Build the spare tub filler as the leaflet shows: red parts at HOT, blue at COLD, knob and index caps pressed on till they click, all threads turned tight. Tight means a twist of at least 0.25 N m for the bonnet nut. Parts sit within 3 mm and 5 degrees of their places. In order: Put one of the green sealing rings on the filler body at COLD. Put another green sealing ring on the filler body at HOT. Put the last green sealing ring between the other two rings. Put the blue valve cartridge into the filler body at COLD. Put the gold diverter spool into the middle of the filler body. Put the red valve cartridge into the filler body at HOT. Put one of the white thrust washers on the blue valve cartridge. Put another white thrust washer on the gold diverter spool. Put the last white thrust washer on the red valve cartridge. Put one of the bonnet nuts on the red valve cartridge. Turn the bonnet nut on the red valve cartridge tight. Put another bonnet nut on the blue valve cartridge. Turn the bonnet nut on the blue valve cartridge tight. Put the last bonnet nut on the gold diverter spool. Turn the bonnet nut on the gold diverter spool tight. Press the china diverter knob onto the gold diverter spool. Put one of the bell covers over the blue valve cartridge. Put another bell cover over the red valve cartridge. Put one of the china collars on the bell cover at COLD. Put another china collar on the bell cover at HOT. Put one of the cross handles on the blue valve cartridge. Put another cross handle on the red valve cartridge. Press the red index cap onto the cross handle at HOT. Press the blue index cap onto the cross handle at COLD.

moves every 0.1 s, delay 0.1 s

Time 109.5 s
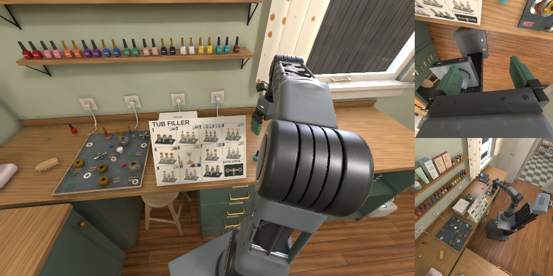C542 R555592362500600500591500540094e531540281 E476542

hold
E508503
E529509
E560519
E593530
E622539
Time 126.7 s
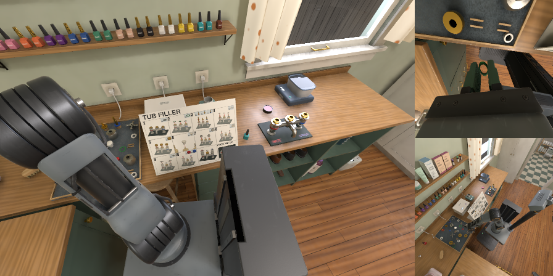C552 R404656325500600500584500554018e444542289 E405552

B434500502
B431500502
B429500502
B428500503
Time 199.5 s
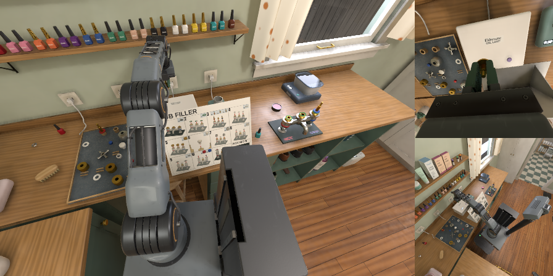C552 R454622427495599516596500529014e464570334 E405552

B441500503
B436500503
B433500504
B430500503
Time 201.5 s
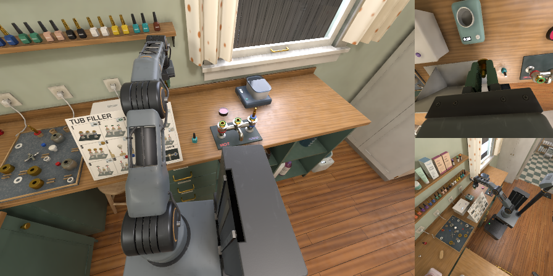C552 R454622427495599516596501529014e463570334 E405552

R509501497
R521503495
R536505491
R548508488
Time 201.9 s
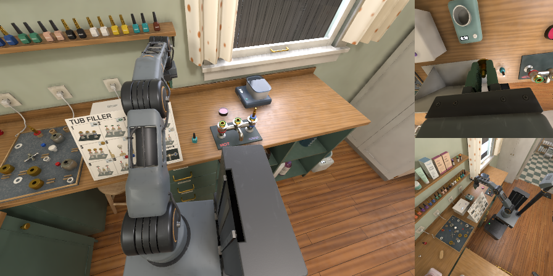C552 R458622426495599516596501529014e465568333 E405552

R556509486
R560511485
R561513485
R560515484
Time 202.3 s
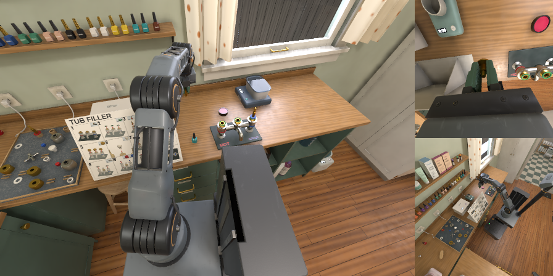C552 R477626421494599516596501529014e475563328 E405552

R559518484
R558520483500501500500
R558521483
R558521482
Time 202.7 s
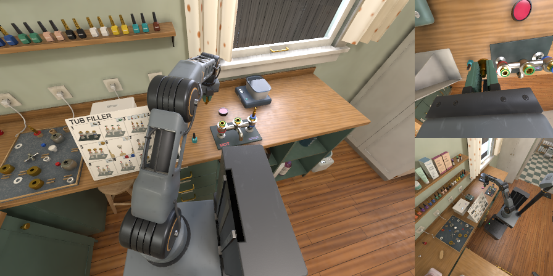C552 R506634413494599516596501528014e486562326 E405552

R558521483
R556520483
R548517485
R539513488
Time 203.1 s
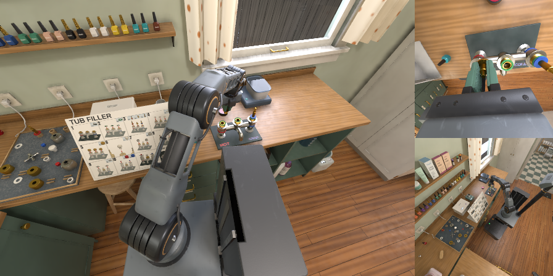C552 R530643405494599516596501528014e497566325 E405552

R527509492
R517506495
R508502498
R502500499
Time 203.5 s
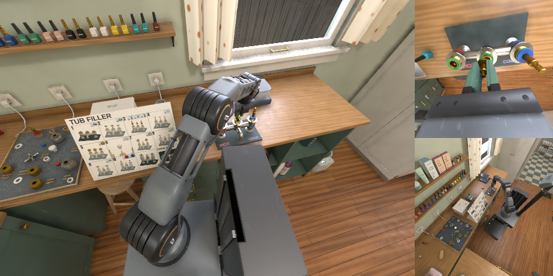C552 R543648401494599516596501528014e503570325 E405552

hold
hold
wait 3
R500503500
R500505500500501500500
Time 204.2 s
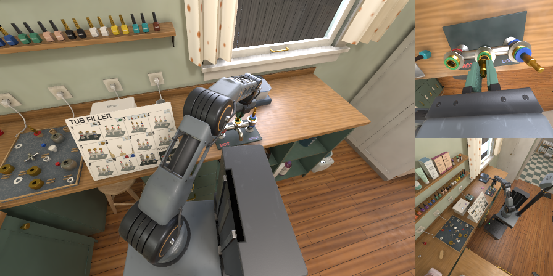C552 R544648401494599516596501528014e504570325 E405552

R500506500
R500505500
R500505500
R500504501
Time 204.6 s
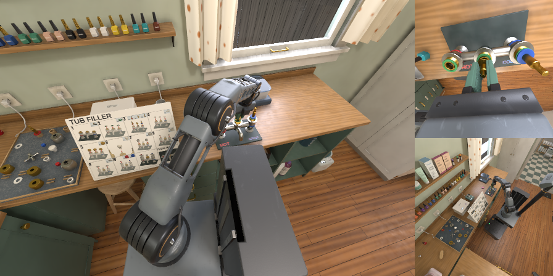C552 R544650401494599516596501527014e504571326 E405552

R500502500
R500500500
hold
hold
R500504500
